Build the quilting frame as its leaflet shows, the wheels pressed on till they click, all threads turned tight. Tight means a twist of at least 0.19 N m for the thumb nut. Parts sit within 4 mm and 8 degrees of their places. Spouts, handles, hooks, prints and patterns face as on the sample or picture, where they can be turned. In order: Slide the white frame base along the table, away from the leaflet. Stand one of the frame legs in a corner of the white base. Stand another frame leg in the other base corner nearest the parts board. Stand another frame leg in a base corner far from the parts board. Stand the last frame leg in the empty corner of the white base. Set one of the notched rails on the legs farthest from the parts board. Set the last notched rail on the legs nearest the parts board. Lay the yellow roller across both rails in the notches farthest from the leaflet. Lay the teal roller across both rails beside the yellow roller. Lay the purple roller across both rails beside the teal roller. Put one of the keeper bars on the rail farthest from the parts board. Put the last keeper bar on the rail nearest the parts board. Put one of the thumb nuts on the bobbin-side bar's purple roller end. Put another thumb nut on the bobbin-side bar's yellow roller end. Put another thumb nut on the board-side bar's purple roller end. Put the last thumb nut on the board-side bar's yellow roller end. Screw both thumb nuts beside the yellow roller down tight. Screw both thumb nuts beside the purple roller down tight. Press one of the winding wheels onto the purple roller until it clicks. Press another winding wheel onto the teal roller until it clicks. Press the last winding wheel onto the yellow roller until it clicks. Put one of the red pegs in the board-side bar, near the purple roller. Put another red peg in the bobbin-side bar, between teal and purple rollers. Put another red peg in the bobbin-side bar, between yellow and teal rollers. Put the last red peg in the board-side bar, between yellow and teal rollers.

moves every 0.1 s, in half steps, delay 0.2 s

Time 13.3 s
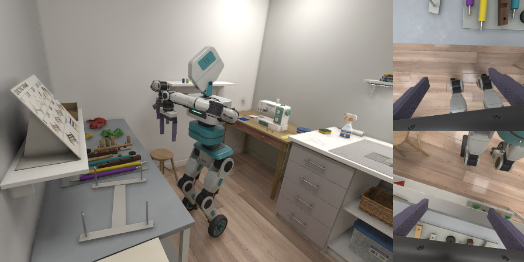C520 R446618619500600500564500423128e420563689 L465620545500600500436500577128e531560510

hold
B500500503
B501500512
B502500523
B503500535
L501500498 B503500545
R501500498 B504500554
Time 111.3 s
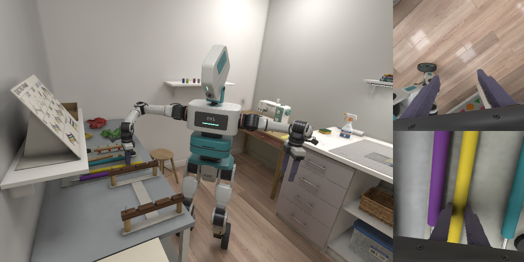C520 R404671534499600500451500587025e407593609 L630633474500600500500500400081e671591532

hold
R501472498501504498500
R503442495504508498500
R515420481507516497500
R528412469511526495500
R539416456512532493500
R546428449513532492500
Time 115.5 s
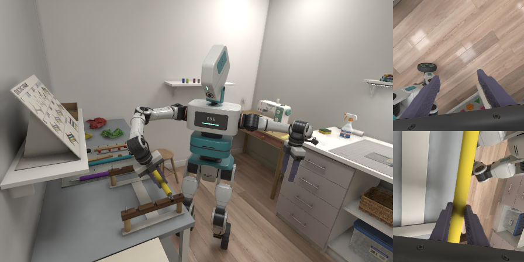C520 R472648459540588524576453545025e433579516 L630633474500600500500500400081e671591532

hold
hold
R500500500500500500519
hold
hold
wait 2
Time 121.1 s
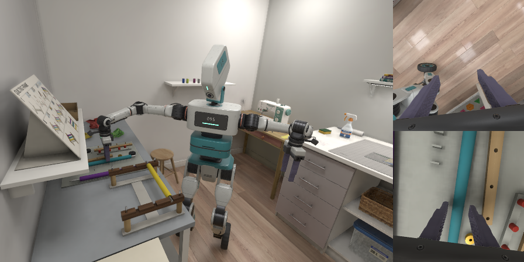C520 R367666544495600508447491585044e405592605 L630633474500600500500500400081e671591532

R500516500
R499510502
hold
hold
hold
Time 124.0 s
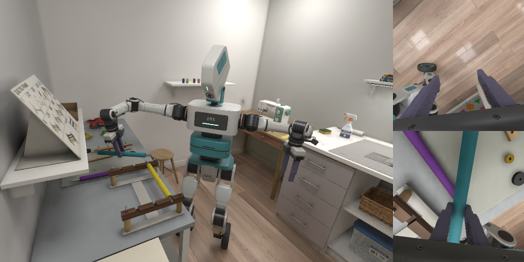C520 R403641517517597519522477595025e401580580 L630633474500600500500500400081e671591531

R554480452509534497500
R555480450512536496500
R555482448512536496500
R553486446512534496500
R554488445511534498500
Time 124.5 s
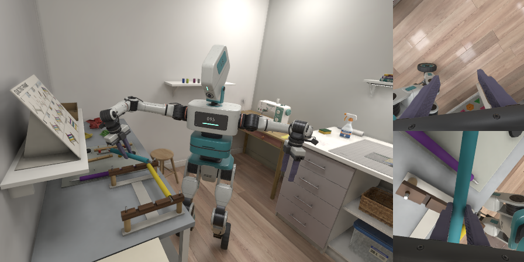C520 R418636503528593522551466579025e403575565 L630633474500600500500500400081e671591531

R555492443513534499500
R554500442514532497500
R548506443512528496500
R537512455510522499500
R525514466507516500500
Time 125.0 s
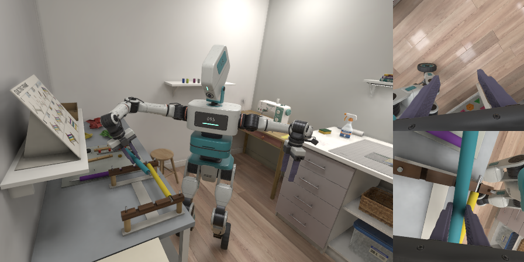C520 R432634488537590524571456554025e409573549 L630633474500600500500500400081e671591531

R512508482503510499500
R503502495
hold
hold
hold
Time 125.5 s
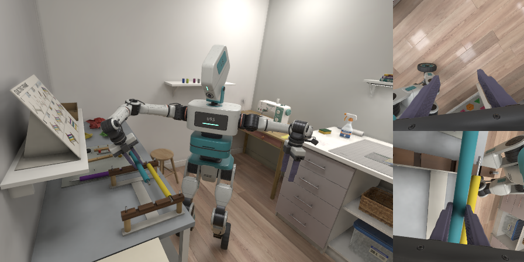C520 R437637482540588524577453544025e412574541 L630633474500600500500500400081e671591531

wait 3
R499500502
hold
hold
R500498500
R508502488
R521508466
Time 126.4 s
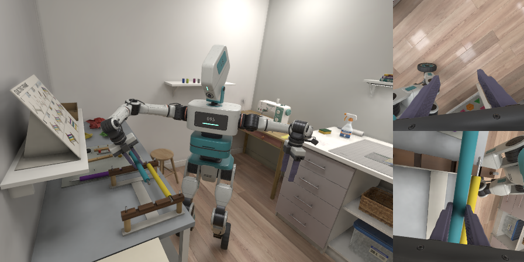C520 R437637482540588524576453545025e412574541 L630633474500600500500500400081e671591532

R531516446
R538520436
R537518438
R531516446500500500500
R523516462
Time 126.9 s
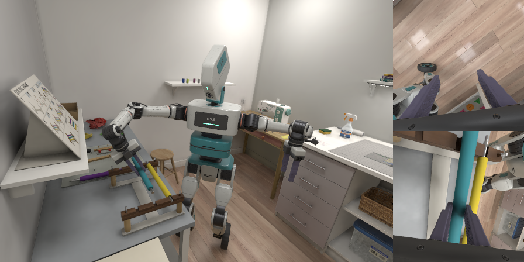C520 R444640470540588524576453544025e419576530 L630633474500600500500500400081e671591531

R510522482
R499526497
R499528502
R499526502
R499524502
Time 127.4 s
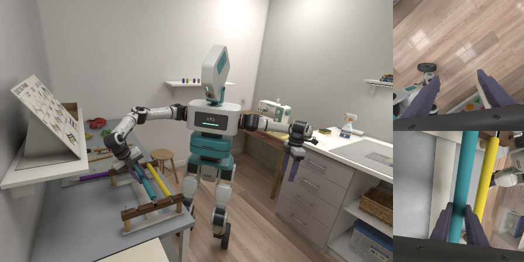C520 R448646463540588524576453544025e427580522 L630633474500600500500500400081e671591531

R500516500
R500506500
R500500500
hold
hold
R500500500500500500519
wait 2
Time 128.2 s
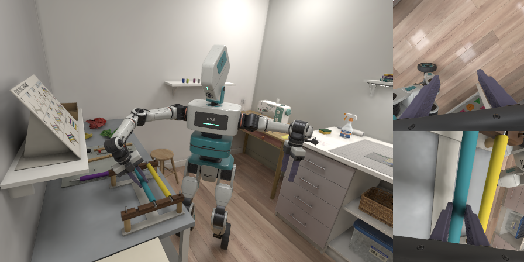C520 R448651463540588524576453544025e427582522 L630633474500600500500500400081e671591531

hold
hold
hold
hold
hold
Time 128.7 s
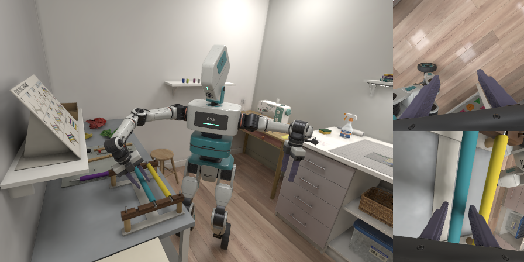C520 R448651463540588524576453544044e427582522 L630633474500600500500500400081e671591532

hold
R500472500
R499444504497496501500e496464507
R492436523491484503500
R483442544485474504500
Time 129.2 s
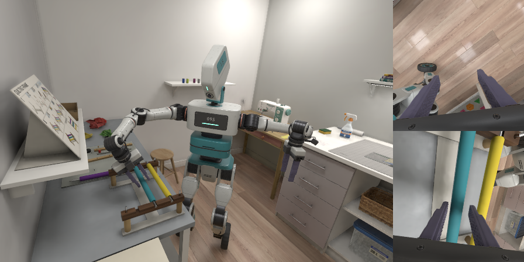C520 R448647463540588524576453545044e427581522 L630633474500600500500500400081e671591532

R474452557482470505500
R467462563483468503500
R465474563483466503500
R460482562485466504500
R456488562488466504500
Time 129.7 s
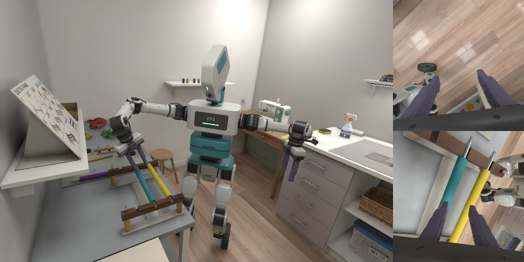C520 R441634477531593519563465569044e416570537 L630633474500600500500500400081e671591532

R454494558488466504500
R451502554488466504500
R450506553489466505500
R448512549488466507500
R444516544488464507500
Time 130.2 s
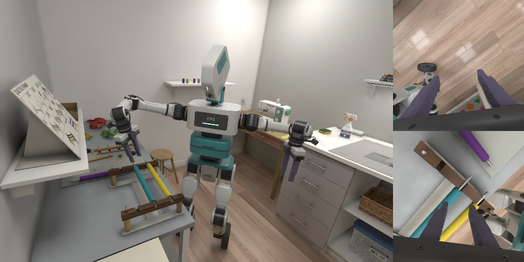C520 R429632493521597515538478590044e406571556 L630633474500600500500500400081e671591532

R443522539491464506500
R440528535491466506500
R440532532491466506500
R439536526491464506500
R439540522493464507500
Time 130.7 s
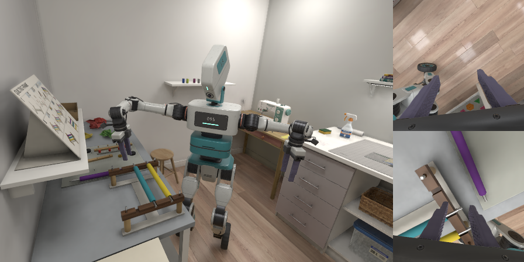C520 R413638504511599509507490599044e402577571 L630633474500600500500500400081e671591532

R437544518493464507500
R436548512491464506500
R437552508491466506500
R439554505494466506500
R446554502494468506500
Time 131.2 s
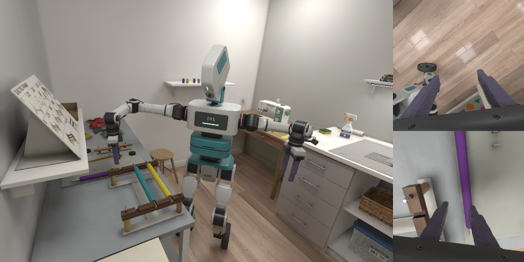C520 R396650509504600504473497596044e401582581 L630633474500600500500500400081e671591532

R458548498495474504500
R471538497496482502500
R486520495499490502500
R497506498
hold
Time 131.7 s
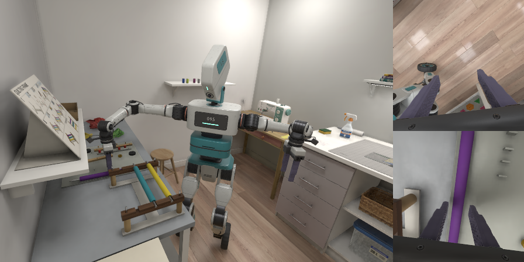C520 R384663510500600500451500587044e401585582 L630633474500600500500500400081e671591532

hold
hold
R500520500e501496498
R501538498498500499500e502498494
R501538498
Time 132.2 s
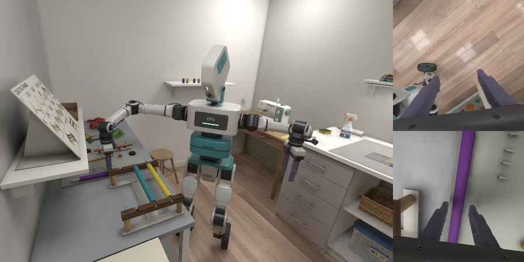C520 R384663509500600500451499587044e401585582 L630633474500600500500500400081e671591532

R500528500
R500516500
hold
hold
hold
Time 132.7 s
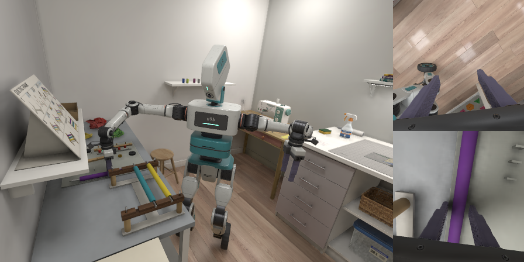C520 R384671509500600500451500587044e401585580 L630633474500600500500500400081e671591531

R500500500499500502471
hold
R500500500500500500500
hold
hold
hold
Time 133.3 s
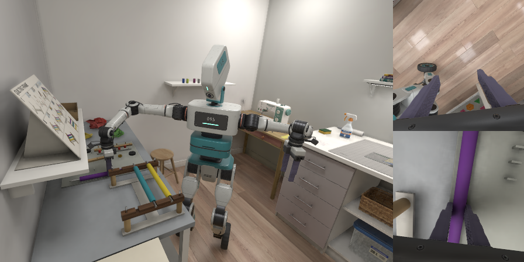C520 R384671509500600499451500587025e401585581 L630633474500600500500500400081e671591531

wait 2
R501474503500502500500
R503446507500506500500
R513428516500518500500
R524422526501530498500
R529424525501534498500
R533428520501536498500
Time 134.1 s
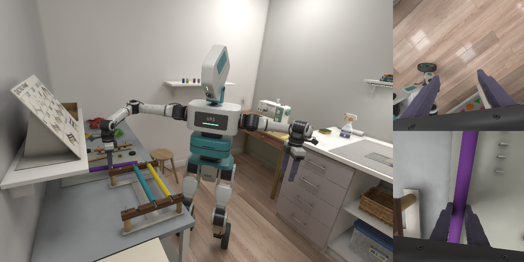C520 R386659512499600499460500592025e401585585 L630633474500600500500500400081e671591531

R535432512501536498500
R535434505501536498500
R536438493501534498500
R538444482502534497500
R539452471502534497500
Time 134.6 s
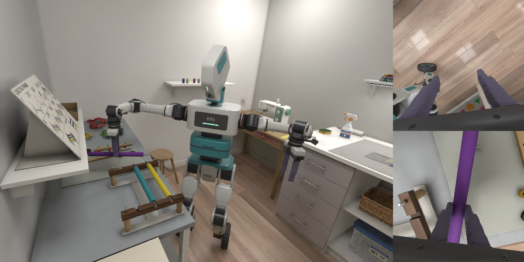C520 R395640515500600500493500600025e402585590 L630633474500600500500500400081e671591531

R538460461501536498500e500468457
R536470454503536499500
R532476449501534498500
R531486446502534497500
R529492442501534498500
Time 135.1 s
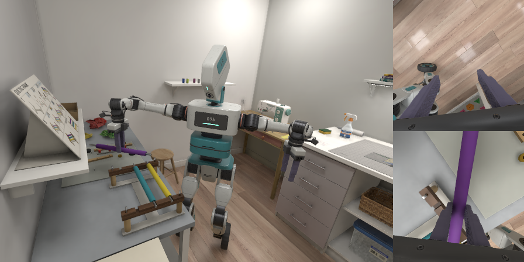C520 R405629505502600501526498596025e402578580 L630633474500600500500500400081e671591531

R527498441501534498500
R526502440503536499500
R526506440503536499500
R524510439501534498500
R523514441501534498500
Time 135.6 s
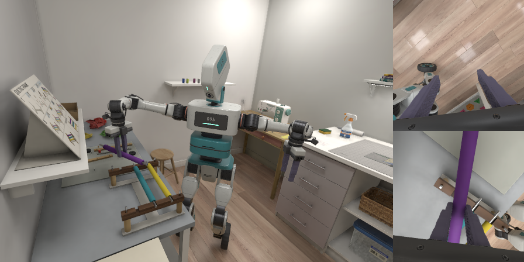C520 R413628489504600503557495582025e404572563 L630633474500600500500500400081e671591531

R525518442503534499500
R524522444503532499500
R523524448503530499500
R520522460503524499500
R516518470500516500500
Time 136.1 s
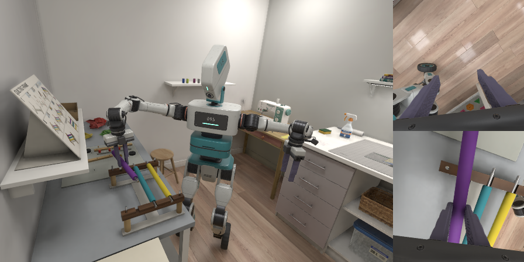C520 R420633473507600504580492559025e410570547 L630633474500600500500500400081e671591532

R508508484500508500500
hold
R500498500
hold
R501500498
R510506482
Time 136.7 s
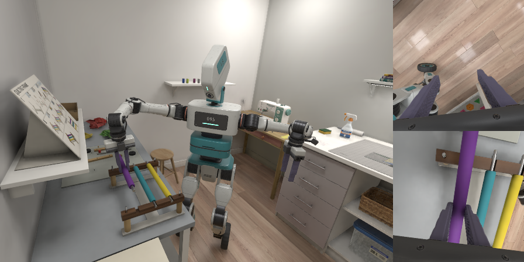C520 R422636468507600505586491551025e414571540 L630633474500600500500500400081e671591532

R521514466
R529518454e532500456
R529520450
R526518455
R522516464
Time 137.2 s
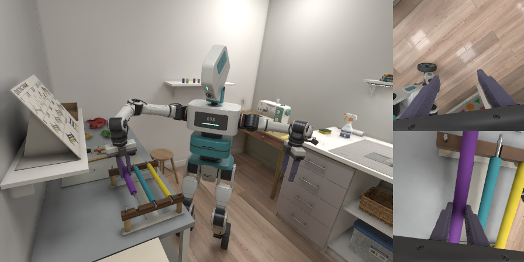C520 R427640460507600505586491551025e418572533 L630633474500600500500500400081e671591531

R512518479
R502522494
R499526502
R499528502
R500526500
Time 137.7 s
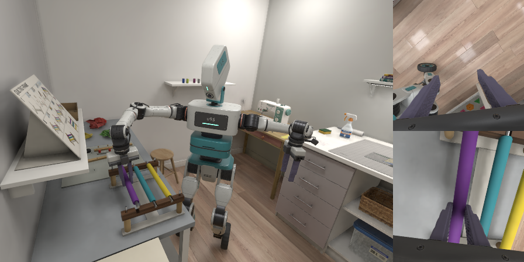C520 R431646454507600505586491551025e424574525 L630633474500600500500500400081e671591531

R500522500
R500512500
hold
hold
hold
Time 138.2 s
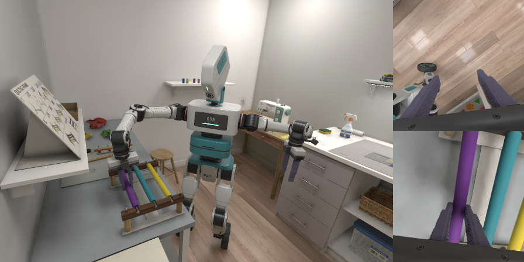C520 R431651454507600505586491551025e424577525 L630633474500600500500500400081e671591531

R500500500500500500519
hold
hold
hold
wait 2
R500470500
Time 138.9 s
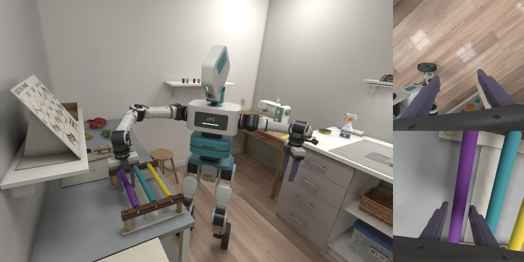C520 R431651454507600505586491551044e424577525 L630633474500600500500500400081e671591531

R498442506497496501500
R490430532496484502500
R477434562495474504500
R466450583493468503500
R459470593493466503500
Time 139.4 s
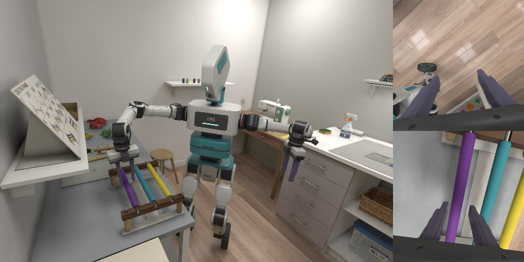C520 R430641456506600504583493555044e421572529 L630634474500600500500500400081e671591531

R453486594495464504500
R449496593496464507500
R446502591496464507500
R446506587496464507500
R444510583497464508500
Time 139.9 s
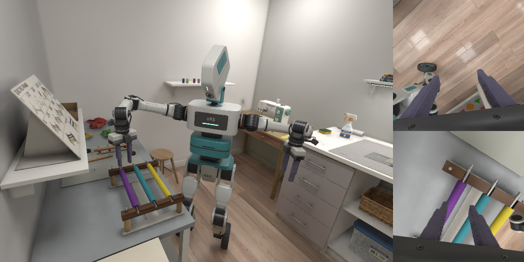C520 R418633481501600498561501579044e406571556 L630633474500600500500500400081e671591531

R444512580499464509500
R443514577499464509500
R440516575497464508500
R438518574499462509500
R437520571501462510500
